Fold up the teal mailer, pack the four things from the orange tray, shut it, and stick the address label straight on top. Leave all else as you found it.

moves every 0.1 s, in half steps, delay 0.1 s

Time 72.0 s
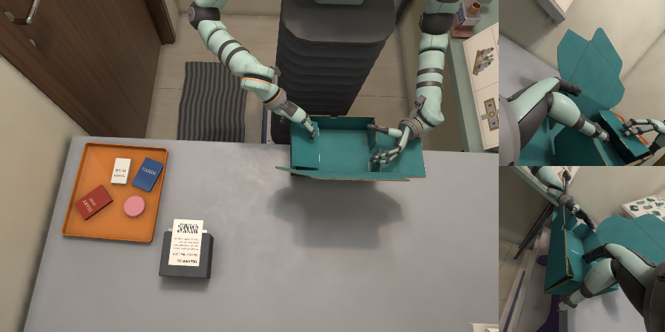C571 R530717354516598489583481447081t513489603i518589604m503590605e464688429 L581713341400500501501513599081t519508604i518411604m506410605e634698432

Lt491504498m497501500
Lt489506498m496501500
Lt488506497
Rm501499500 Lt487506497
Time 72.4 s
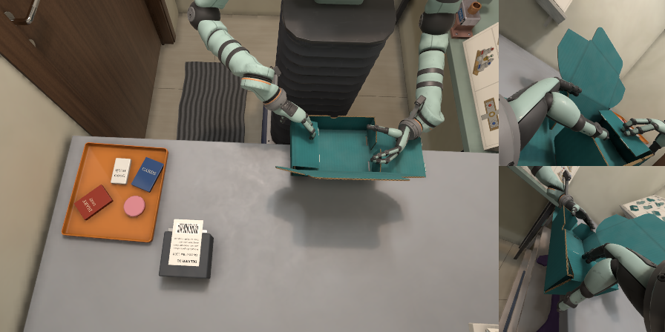C571 R530717354516598490583481447081t513489603i518589604m503590605e464688429 L581713341400500501501512599081t518508604i518411604m506410605e634698432

Lt495496500i500504501m497506500
Lt493492500i500502500m496514500
Lt493494499i500502500m496512500
Lt494500499i500505500m496503500
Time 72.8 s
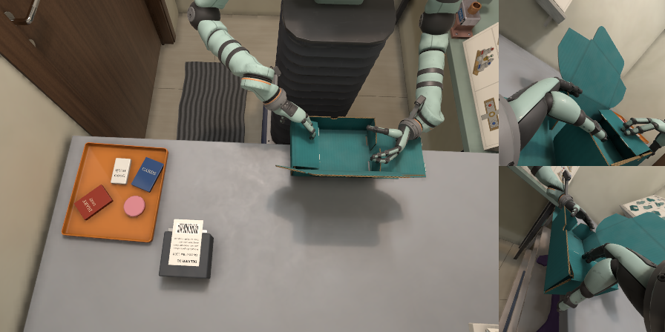C571 R530717354516598490583481447081t513489603i518589604m504590605e464688429 L581714341400501501501513599077t515505604i518414605m506416605e634698432

Rm500498501 Lt497505499i500507501m496494500
Lt498506499m496491500
Lt496507497m496493499
hold
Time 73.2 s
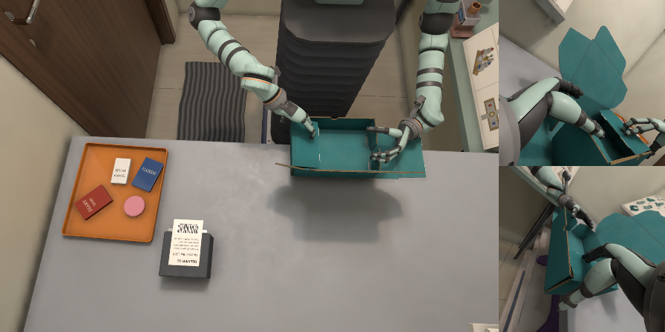C571 R530717354516598490583481447081t513489603i518589604m504590605e464688429 L581713341400500501501513599073t516503605i518420605m506414605e634698432

hold
hold
Rm500498500 Lt491504498m496501500
hold
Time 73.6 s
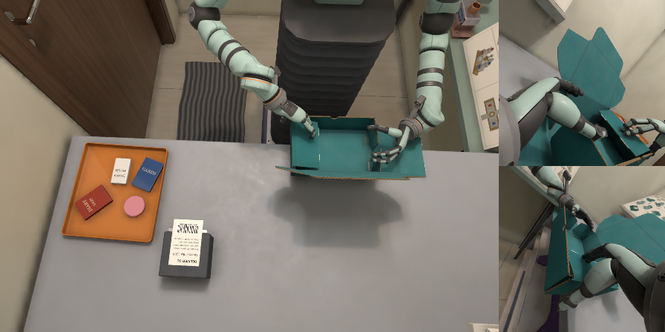C571 R530717354516598490583481447081t513489603i518589604m504590605e464688429 L581713341400500501501512599075t518504604i518420606m506412604e634698432

hold
L495508503504500501500
L491510503506500501500m496501500
hold
L500510502
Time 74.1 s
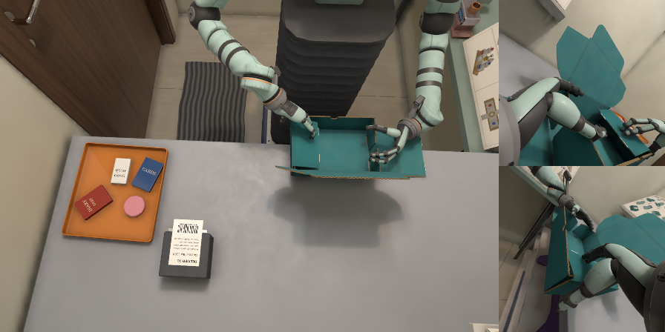C571 R530717354516598489583481447081t513489603i518589604m503590605e464688429 L580713341400501501502511599075t518504603i518420606m507412604e634698432

hold
hold
R497498495502490502500t500505501i500495501m500494500
R495498491503478505500m500495500
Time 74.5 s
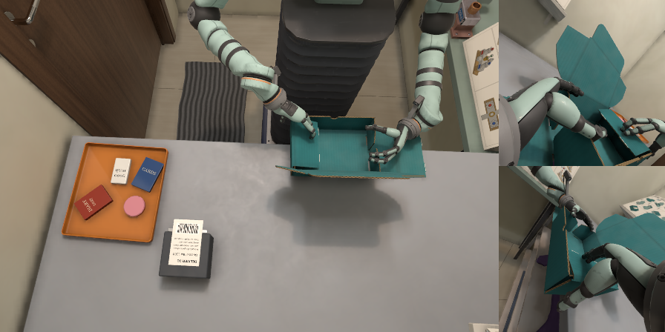C571 R530717354516598490584481450081t513490604i518587605m503589605e463687428 L580713341400501501502511599075t518504603i518420606m507413604e634698432

R498500487504474503500t500505501i500495500m500495500
R501500484502474500500t500507500i500495500m500494500
R505500485500474500500i500495500m500494500
R506498487500474500500t499505500i500494500m500494500
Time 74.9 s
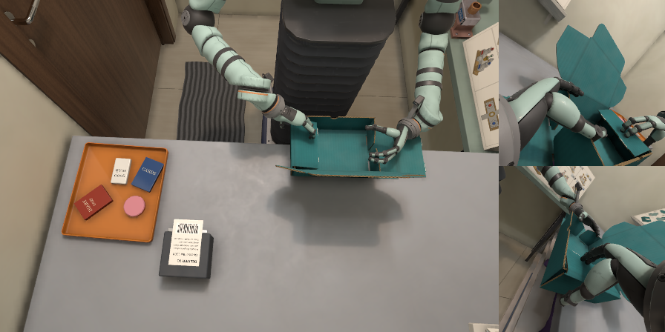C571 R530717352517598494593482467070t513499604i518580605m503583605e461684419 L580714341400501501502511599075t518504603i518420606m507413604e634698432

R508498487500474502500t499506500i500494500m500494501
R510500488502474502500t500506500i500494500m500494501
R510498488502474502500t500506500i500494500m500494500
R510498490502476502500t500505500i500494500m500495500e516492466
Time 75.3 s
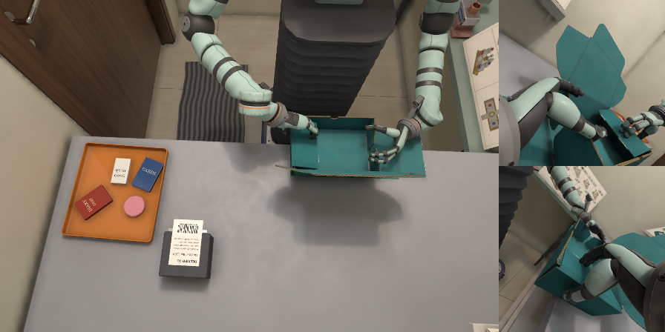C571 R532717349517599498598483487057t513505604i518573605m503576605e462680411 L580714341400501501501511599075t518504603i518420606m507413604e634698432

R510496492501480506500t500505500i500494500m500495500
R509496493500484510500t500500501i500495500m500495500
R505500497500492512500i500495500m500495500
R500506498500498512500t499500500i500495500m500495500
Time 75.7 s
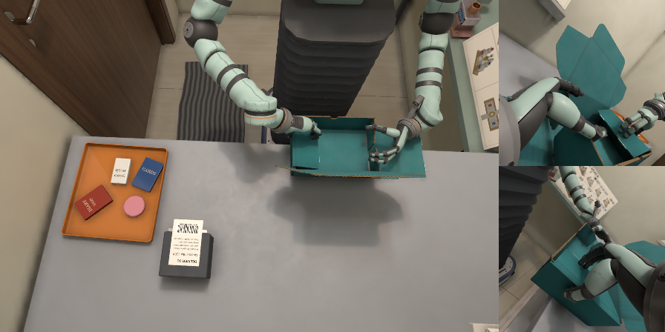C571 R533717348510599500599490498052t513505605i518568605m503571605e464678405 L580714341400501501501511599075t518504603i518420606m507413604e634698432

R496514497500500512500t500498499i500495500m500495500
R496520499500500510500i500499500m500499500
R494520499501500506500t500505500i500496500m500499500
R494518499t500508500i500494499m500497499
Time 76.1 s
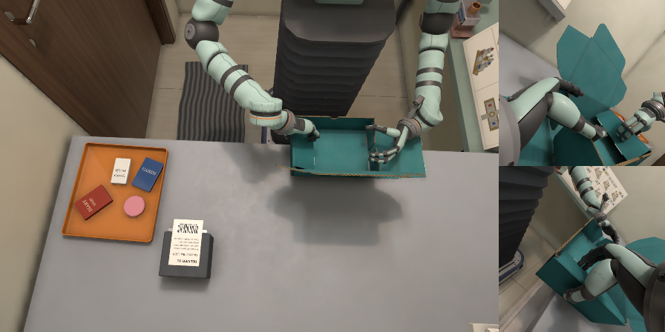C571 R532721348504600500600496499050t513505604i518566605m503568605e465678404 L580714341400501501501511599074t518504603i518420606m507414604e634698432

R494514499t500508500
R494512499t500506500i500494500m500496500
R494512499t500505500i500494500m500496500
R494510499t500504500m500496500
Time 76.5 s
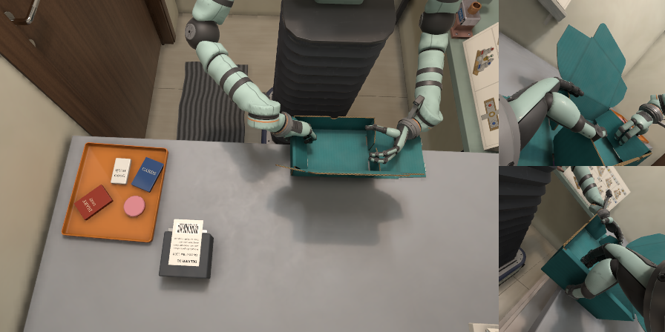C571 R531723348503600501600497499037t513513604i518561605m503564605e465679405 L580714341400501501501511599074t518504603i518420606m507414604e634698432

R494508499t500504500i500494500m500496500
R494506499t500504499m500496500
R494504499t500505499i500494499m500496500
R494502499t500506499i500493499m500496500
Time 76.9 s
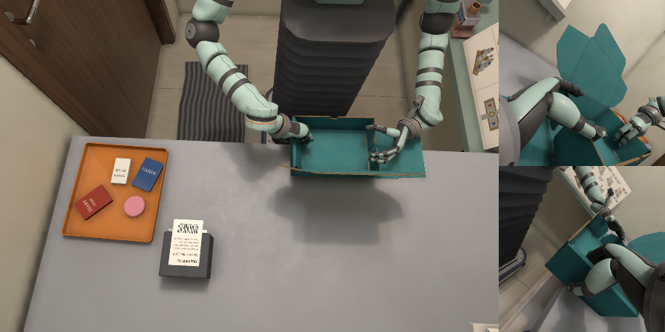C571 R529725348503600500600497499027t513518604i518557605m503559605e465679405 L580714341400501501501511599074t518504603i518420606m507414604e634698432

R492502499t500506499i500492498m500496499
R492504501t500506499i499491498m500496499
R490504500t500505499i499490498m500496499
R486504500500500500500t500505499m500496499
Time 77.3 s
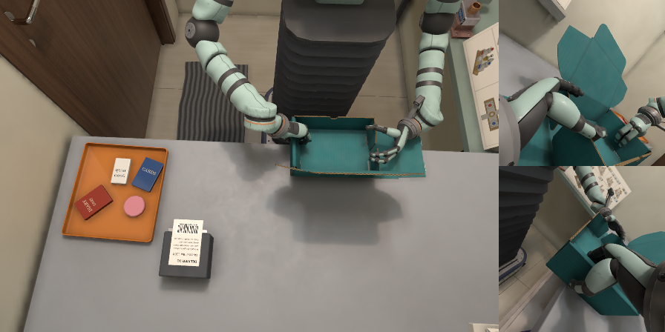C571 R529725348504600500600496499021t513524603i517556605m503557605e464679406 L580714341400501501501511599074t518504603i518420606m507414604e634698432

R486506500501500494500t501506499i500489497m500495499
R488506498500500486500t501506499i500487497
R490506498499500484500t501507498i500487496m500494498
R490504498499500484500t501507498i499486496m500493498
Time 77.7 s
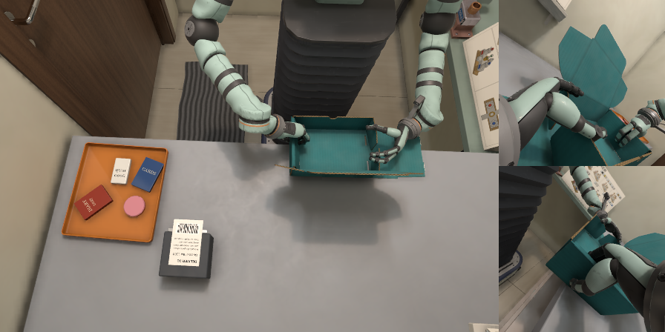C571 R528725348511599500599489499019t513525603i518557606m503557605e464680407 L580714341400501501501511599075t518504603i518420606m507414604e634698432

Rt501508498i499485495
R492504499t501508498i499484495
R494504499t501509498m501492498
Rt501510497i499483494m501492497
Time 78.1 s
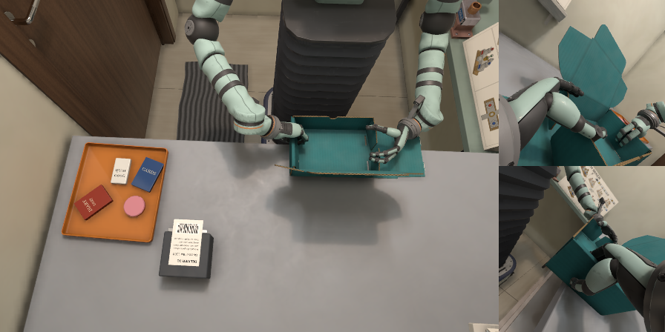C571 R528726348517599500599483499017t513526603i518556605m503557605e464681409 L580714341400501501501511599075t518504603i518420606m507414604e634698432

Rt501511497
R494504499502500502500t501512496i500483494m500492497
R496502499500500512500t501512496i500483494
R498502498501500520500t501513496i500483494m500492497
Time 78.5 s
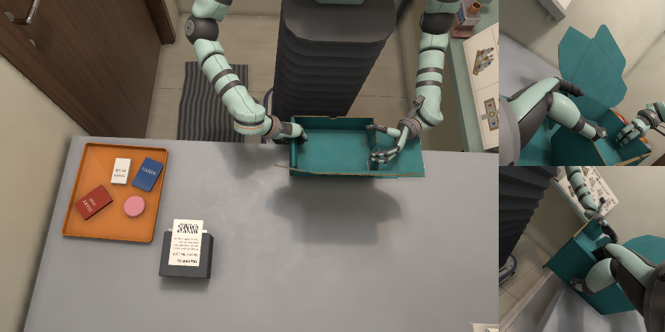C571 R528726348513599500599487499014t513527602i518554605m503555604e464680409 L580714341400501501501511599075t518504603i518420606m507414604e634698432

R498502498502500514500t501514495i499483493
R496504499501500506500t501515494i499483493
Rt502516494
R496502499t502517493i499484494
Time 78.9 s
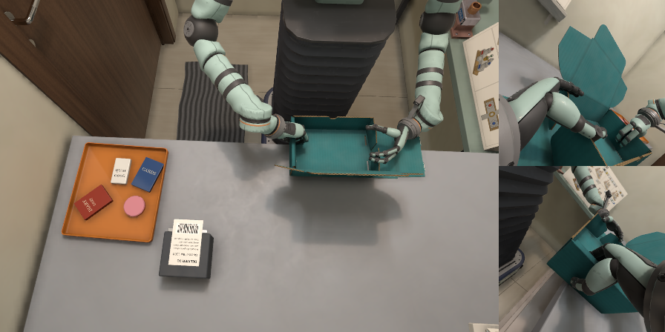C571 R527726348507600500600493498011t513528602i518551604m503552603e464679407 L580714341400501501501511599075t518504603i518420606m507414604e634698432

Rt502521492i498480493m500491498
Rt502521491
Rt502522490i497481492m500492498
Rt503524489i497480491m501491497
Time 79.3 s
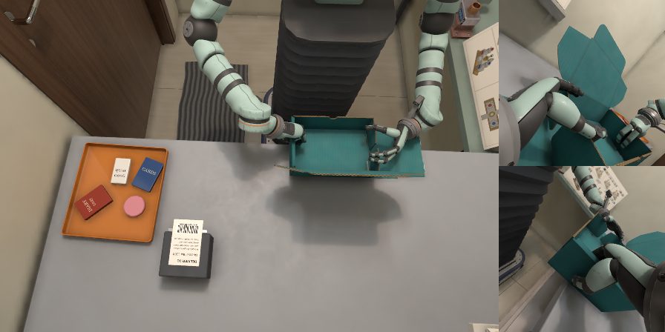C571 R527726348507600501600493498004t514531602i520547604m503547603e464679407 L580714341400501501501511599075t518505603i518420606m507414604e634698432

Rt503525488
R500502500498500498500t503526487i497479490
R498502500500500490500t503528486i498478489m500491496
R498502500501500484500t504528485i498478488
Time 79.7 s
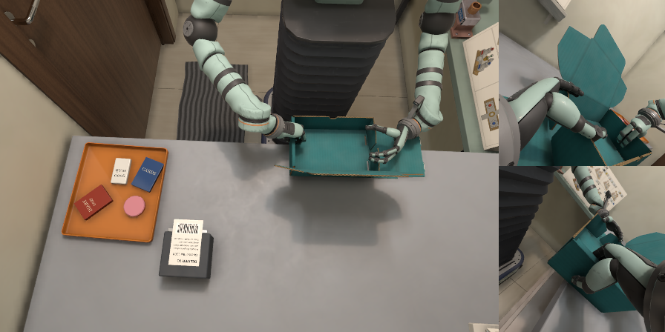C571 R527726348510599500599490498003t513531603i518546605m504547604e463680408 L580714341400501501502511599075t518504603i518420606m507413604e634698432

R498504498501500482500t504529484i498477487m500490495
R498504498500500486500
hold
R500502498500500498500
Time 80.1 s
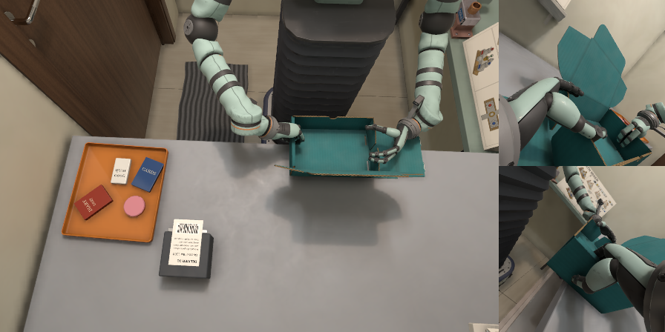C571 R527726348520598500598480498003t513531602i518546605m504547604e464681410 L580714341400501501502511599075t518504603i518420606m507413604e634698432

hold
hold
hold
R502502498499500506500
R504502499499500516500
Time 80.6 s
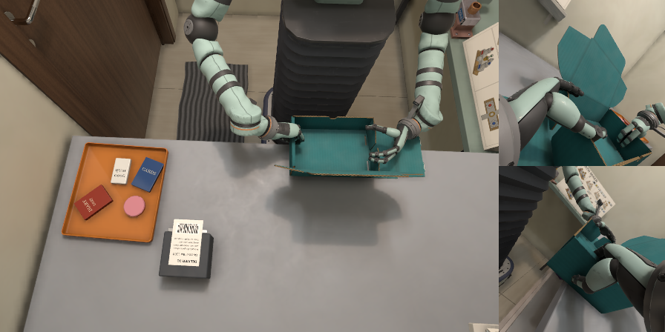C571 R527726348520598500598480498003t513531602i518546605m504547604e464681410 L580714341400501501502511599075t518504603i518420606m507413604e634698432

R504502499501500518500
hold
hold
L495488503t493498500i500501499m497505501
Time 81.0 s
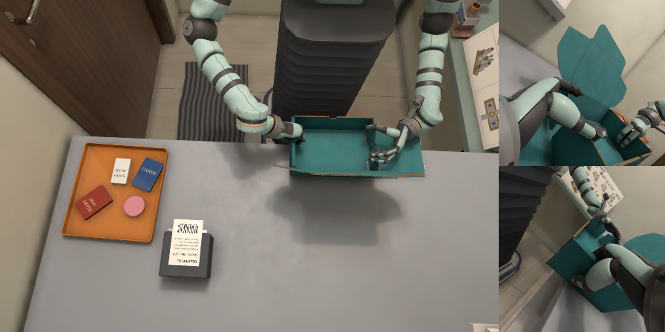C571 R527726348511599500599489498003t513531602i518546605m504547604e463680408 L580714341400501501502511599075t518504603i518420606m507413604e634698432

L487468502502500498500t495495501i500502500m497507501
R500502498500500502500 L477460502488506486500m499507501
R500502500 L467464502472512473500i500502500m500501500
L461472503465516466500t500485501i500509500m500504500
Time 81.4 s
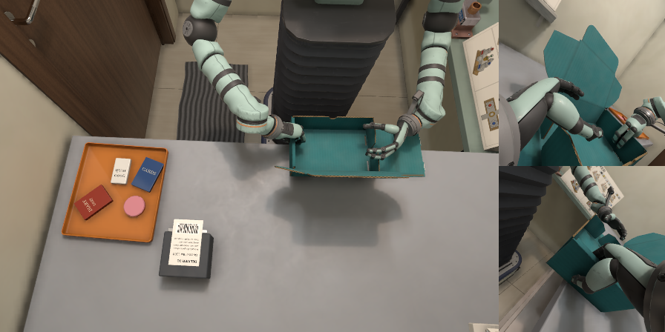C571 R527726348510599500599490498003t513531602i518546605m504547604e463680408 L575707341401513505508520598066t513500604i518423605m504420605e637697431

L461476503464518461500t500499500i500499500m500503500
L459480505464518461500i500497500
L459482505464518461500
L459482503462518459500
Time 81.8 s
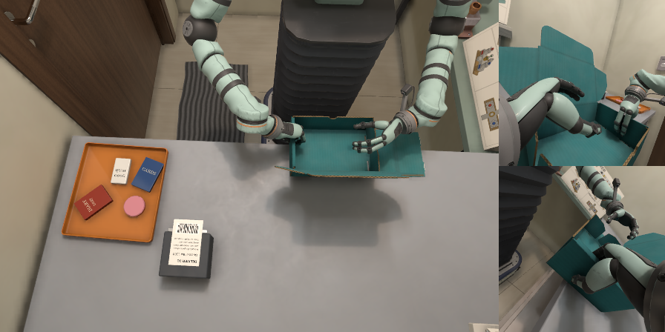C571 R527726348510599500599490498003t513531602i518546605m504547604e463680408 L566704342410543510529540587062t513498604i518423605m504423605e640695424

L459484503464520459500
L459486501468524460500
L460488499471526458500
Ri498476486 L458490497475528459500
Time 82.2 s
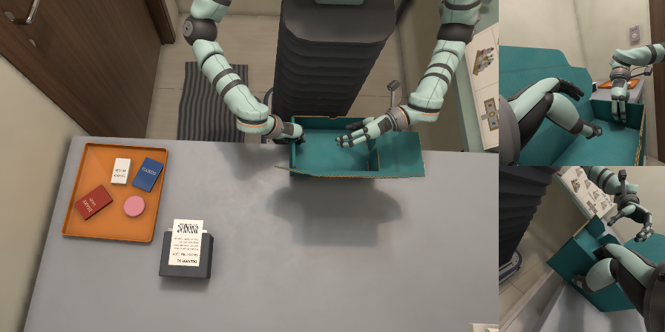C571 R527726348510599500599490498003t513531602i518546605m504547604e463680408 L559703342428568509554547570063t513499604i518422605m504423605e642693416

L458492495477530457500
L459494493479532456500
L459498493481532456500e472462418
L459500491485532457500e461458420
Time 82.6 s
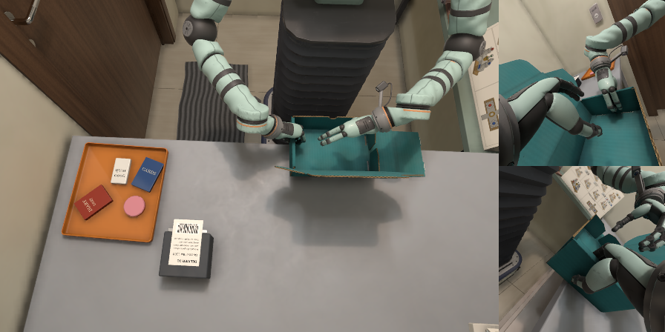C571 R527726348510599500599490498003t513531602i517546605m504547604e463680408 L549703341460591509584532543063t513499604i518422605m504423605e638684394

L459500489487534457500e453450419
L461502489489534456500e445444421
L461502489489534456500
L463502490491532460500
